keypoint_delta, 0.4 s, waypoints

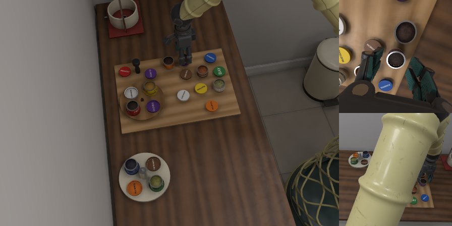R -4 1266 1009, 1 100 0, -17 0 98, 64. Base. Camera 1341, -4 87 50, 100 5 0

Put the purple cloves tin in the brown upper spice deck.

R501531502500500501500500501 B500500500
